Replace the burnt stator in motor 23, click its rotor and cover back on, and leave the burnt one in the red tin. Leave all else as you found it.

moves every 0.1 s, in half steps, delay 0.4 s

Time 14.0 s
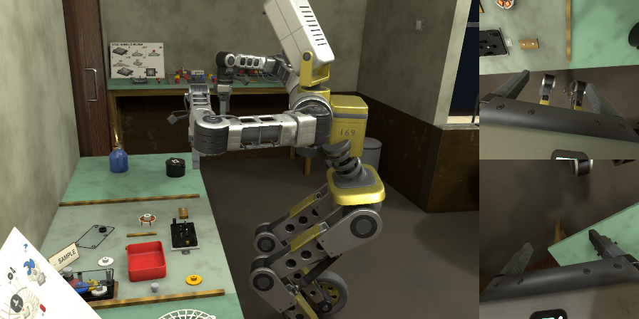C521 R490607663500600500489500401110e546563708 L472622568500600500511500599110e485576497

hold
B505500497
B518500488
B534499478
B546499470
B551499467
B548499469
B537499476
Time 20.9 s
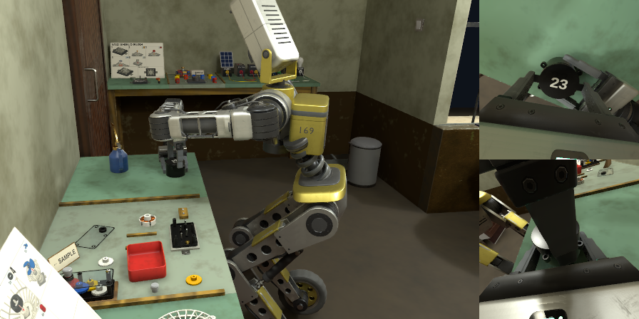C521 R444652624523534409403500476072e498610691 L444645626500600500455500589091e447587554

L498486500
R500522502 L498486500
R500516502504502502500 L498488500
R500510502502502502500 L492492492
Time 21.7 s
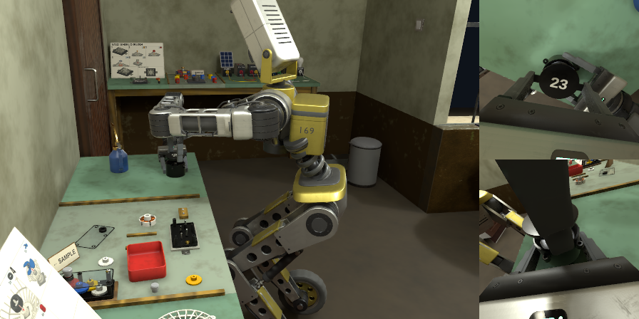C521 R444652624524534409403500475072e497610690 L444639626500600500455500589091e447584554

L439516439
L449542451
L468566468
L485572485
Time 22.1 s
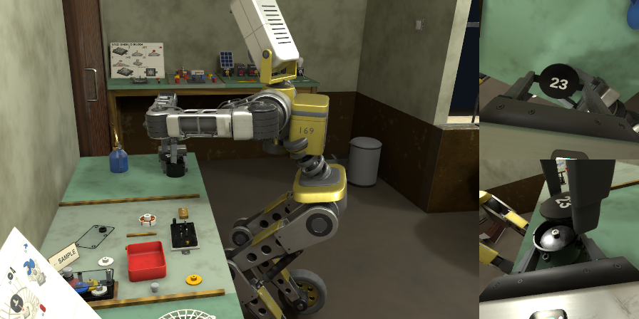C521 R444652624523534409403500475072e498610690 L438638619500600500455500589091e445584548

L494560494
L500542500
L500524502
L500512500
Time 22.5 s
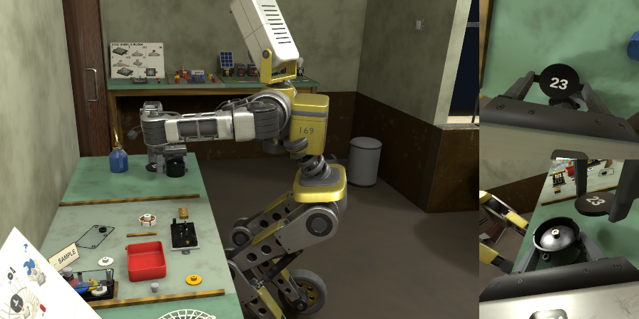C521 R444652624523534409403500475072e498610690 L428647609500600500455500589091e445587539

hold
hold
L500502500500500500510
L500502500500500500509
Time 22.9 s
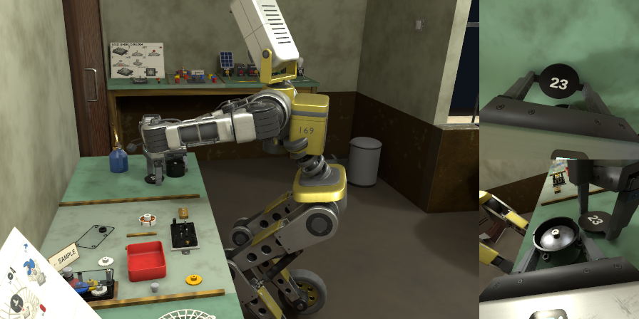C521 R444652624523534409403500475072e498610690 L427656609500600500455500589091e446592539

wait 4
L500496500
L500486500
L500478500
L500476500
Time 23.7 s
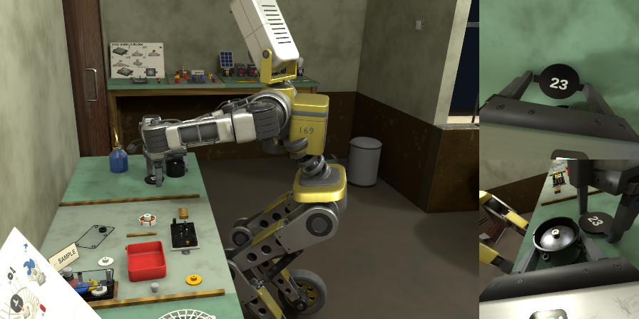C521 R444652624523534409403500475072e498610690 L427657609500600500455500589100e446593540

L500482500
L500490500
L500498500
hold
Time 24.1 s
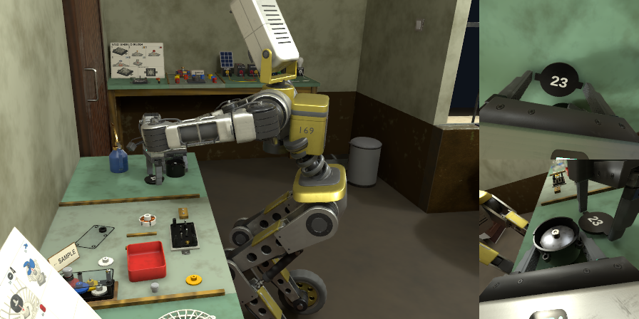C521 R444652624523534409403500475072e498610690 L427654608500600500455500589100e446591539

hold
L500488500500500500460e498486498
L502470502500500500460
L506450508500500500460
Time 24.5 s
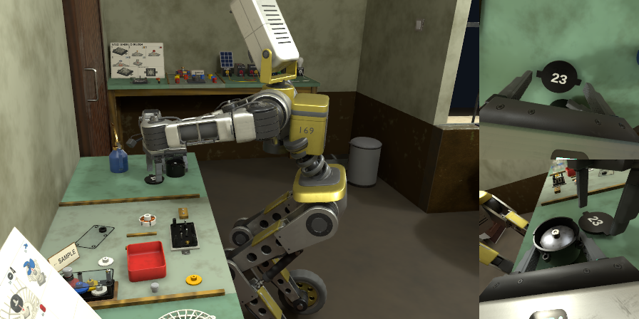C521 R444652624523534409403500475072e498610690 L427652608500600500455500589100e445590539

L517444517500500498468
L536462538
L555486555500500500500
L561500561
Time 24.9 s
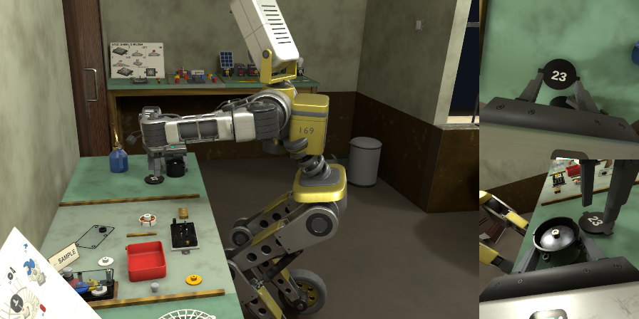C521 R444652624523534409403500475072e498610690 L427647609500600500455500589046e445588539

L555502555
L540502542e508498538
L528502529e505494528
L513502515
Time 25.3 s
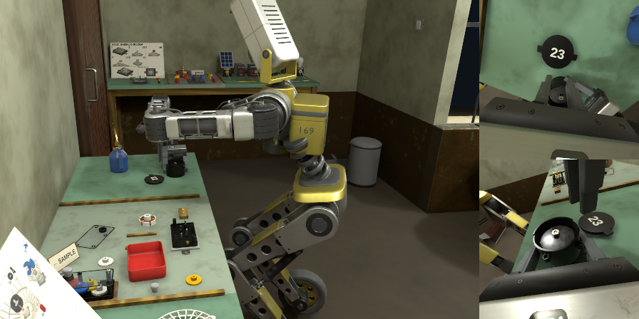C521 R444652624523534409403500475072e498610690 L436641618500600500455500589028e445585545

L504500506
hold
hold
hold
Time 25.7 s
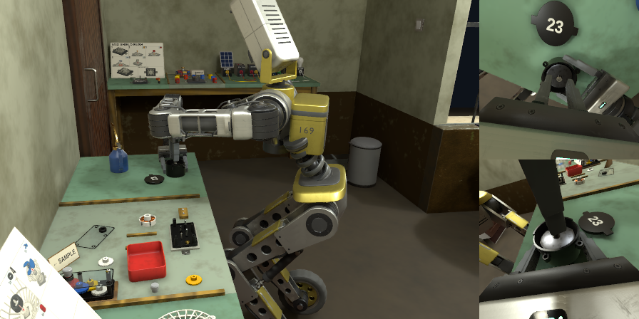C521 R444652624523534409403500475072e498610690 L444641626500600500455500589028e447585553

L500514500
L500528500
L500532500
L498524500
L500514500
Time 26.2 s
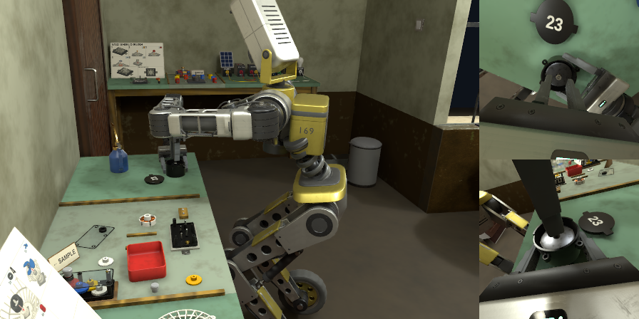C521 R444652624523534409403500475072e498610691 L444641626500600500455500589028e447585554

hold
hold
hold
L500500500500500500472
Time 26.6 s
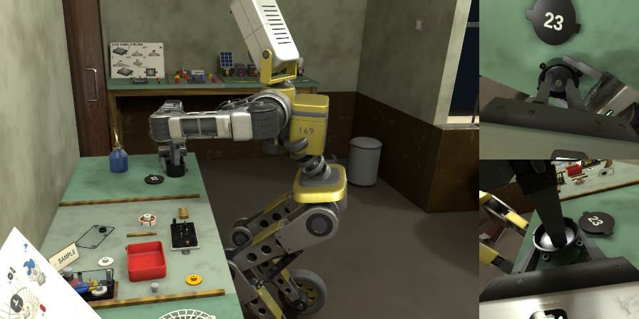C521 R444652624523534409403500475072e498610691 L444647626500600500455500589028e447588554

hold
hold
hold
hold
hold
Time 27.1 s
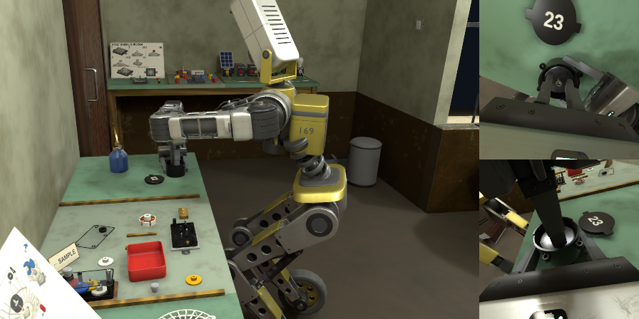C521 R444652624523534409403500475072e498610691 L444647626500600500455500589012e447588554

R500506500 L498498502
R500510500502500502500 L498494502
R500514500504500502500 L498490502
R500520500 L500484502
R502524500506500502500 L500478502
R502526502 L500478500
L500488500
L498490500
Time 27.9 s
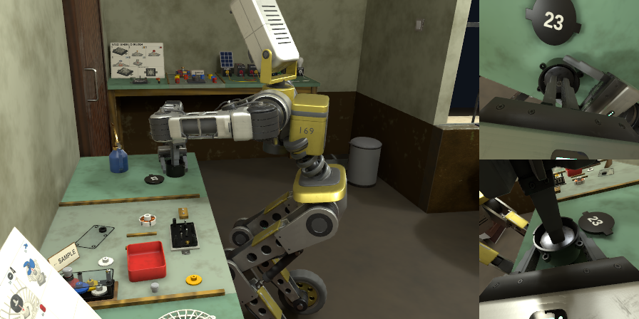C521 R444652624524534409403500475072e498610690 L444647626500600500455500589011e447588554

R502522500 L498488500
R502516500504502502500e502496504 L498486500
R502510500502502502500 L498478500
R502504500 L500470496
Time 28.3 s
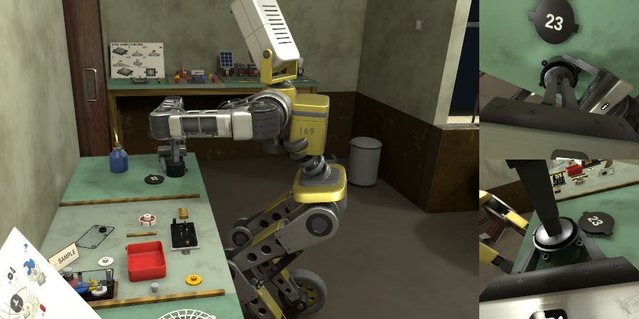C521 R444652624524534409403500475072e497610690 L444643626500600500455500589011e447586554

R502504500500500500500 L509462480
L518462457
R502502500 L527474433
L532498416e490500422
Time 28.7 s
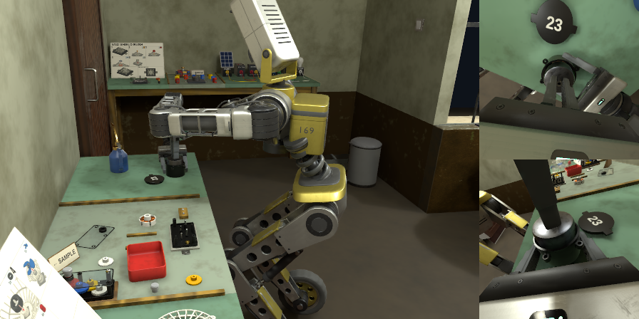C521 R444652624523534409403500476072e498610691 L444640626500600500455500589011e447584554

L532532420e494510422
Re498498500 L527558437e501526440
L516568463
L505566486
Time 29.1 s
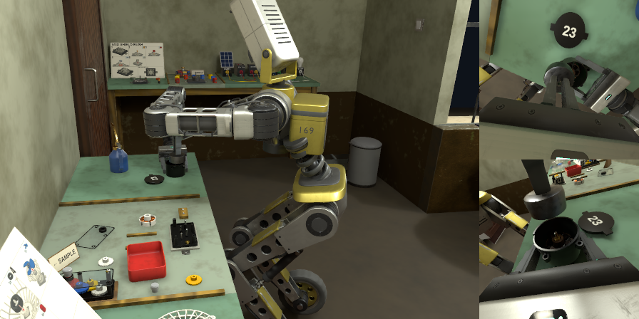C521 R444652624523534409403500476072e498610691 L448632615499600501455499589011e445581545

L500552498
L498530500
L500514500
hold
